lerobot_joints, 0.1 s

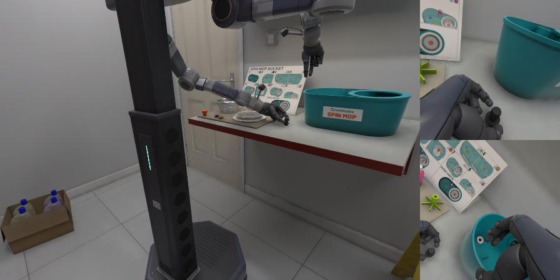R joints 88 88 -93 110 76 -52 19, 455 -356 1112, 0 0 -100, 99 12 0, 45, tips 15 17 124, 24 77 126, 7 77 125, -10 40 66, -22 39 60. L joints -14 39 -75 50 -22 -15 134, 462 -266 888, -7 -79 -61, -100 9 -1, 20, tips 15 -23 124, 15 -71 125, 6 -43 74, -10 -40 66, -21 -39 60. Torso joints 720. Base. Camera -598 -657 1203, 72 60 -35, 62 -78 -6
{"right_j1.pos": 88.4, "right_j2.pos": 87.8, "right_j3.pos": -93.2, "right_j4.pos": 109.6, "right_j5.pos": 75.6, "right_j6.pos": -51.8, "right_j7.pos": 18.7, "right_grip.pos": 47, "right_thumb_x.pos": 15.0, "right_thumb_y.pos": 16.8, "right_thumb_z.pos": 124.0, "right_index_x.pos": 23.5, "right_index_y.pos": 76.7, "right_index_z.pos": 125.5, "right_middle_x.pos": 6.6, "right_middle_y.pos": 77.3, "right_middle_z.pos": 125.5, "right_ring_x.pos": -9.6, "right_ring_y.pos": 40.0, "right_ring_z.pos": 65.7, "right_little_x.pos": -21.5, "right_little_y.pos": 38.9, "right_little_z.pos": 59.7, "left_j1.pos": -14.2, "left_j2.pos": 38.7, "left_j3.pos": -75.0, "left_j4.pos": 49.6, "left_j5.pos": -22.0, "left_j6.pos": -15.2, "left_j7.pos": 134.0, "left_grip.pos": 21, "left_thumb_x.pos": 15.4, "left_thumb_y.pos": -22.6, "left_thumb_z.pos": 124.1, "left_index_x.pos": 15.4, "left_index_y.pos": -71.5, "left_index_z.pos": 125.2, "left_middle_x.pos": 6.4, "left_middle_y.pos": -43.5, "left_middle_z.pos": 74.1, "left_ring_x.pos": -9.6, "left_ring_y.pos": -39.7, "left_ring_z.pos": 65.6, "left_little_x.pos": -21.0, "left_little_y.pos": -39.3, "left_little_z.pos": 59.6, "t1.pos": 720.5, "forward.pos": 0.0, "left.pos": 0.0, "turn_left.pos": 0.0}

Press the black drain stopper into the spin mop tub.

{"right_j1.pos": 88.4, "right_j2.pos": 87.8, "right_j3.pos": -93.2, "right_j4.pos": 109.6, "right_j5.pos": 75.6, "right_j6.pos": -51.8, "right_j7.pos": 18.7, "right_grip.pos": 47, "right_thumb_x.pos": 15.1, "right_thumb_y.pos": 16.9, "right_thumb_z.pos": 124.0, "right_index_x.pos": 23.5, "right_index_y.pos": 76.8, "right_index_z.pos": 125.5, "right_middle_x.pos": 6.4, "right_middle_y.pos": 76.8, "right_middle_z.pos": 125.2, "right_ring_x.pos": -9.7, "right_ring_y.pos": 39.9, "right_ring_z.pos": 65.6, "right_little_x.pos": -20.9, "right_little_y.pos": 39.1, "right_little_z.pos": 59.0, "left_j1.pos": -13.9, "left_j2.pos": 38.8, "left_j3.pos": -75.3, "left_j4.pos": 50.0, "left_j5.pos": -21.6, "left_j6.pos": -15.5, "left_j7.pos": 133.8, "left_grip.pos": 21, "left_thumb_x.pos": 15.6, "left_thumb_y.pos": -22.9, "left_thumb_z.pos": 124.1, "left_index_x.pos": 14.6, "left_index_y.pos": -70.6, "left_index_z.pos": 125.1, "left_middle_x.pos": 6.4, "left_middle_y.pos": -43.5, "left_middle_z.pos": 73.3, "left_ring_x.pos": -9.6, "left_ring_y.pos": -39.6, "left_ring_z.pos": 65.5, "left_little_x.pos": -21.5, "left_little_y.pos": -39.4, "left_little_z.pos": 59.0, "t1.pos": 720.4, "forward.pos": -0.2, "left.pos": 0.3, "turn_left.pos": 0.0}
